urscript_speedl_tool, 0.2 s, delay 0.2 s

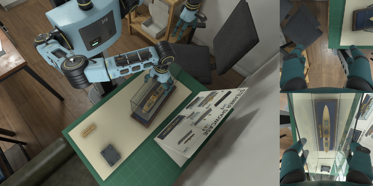R 86 644 362, 0 100 0, 81 0 -59, 99, tips 18 -57 132, 19 58 132, -19 58 132, -19 -58 132. L 241 604 679, 0 100 0, -72 0 -69, 112, tips 19 66 131, 19 -66 131, -19 -66 131, -19 66 131. Base. Camera 1687, 0 90 44, 100 0 0

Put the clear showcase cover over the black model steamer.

speedl(in_tool([0.000, -0.001, 0.082, 0.00, 0.00, 0.00]), a=5) # right
rq_move(62) # right
set_thumb([0.000, 0.000, 0.000]) # right
set_index([0.000, 0.000, 0.000]) # right
set_middle([0.000, 0.000, 0.000]) # right
set_ring([0.000, 0.000, 0.000]) # right
speedl(in_tool([0.000, 0.000, 0.000, 0.00, 0.00, 0.00]), a=5) # left
rq_move(0) # left
set_thumb([0.000, 0.000, 0.000]) # left
set_index([0.000, 0.000, 0.000]) # left
set_middle([0.000, 0.000, 0.000]) # left
set_ring([0.000, 0.000, 0.000]) # left
set_base([0.000, 0.000, 0.00])
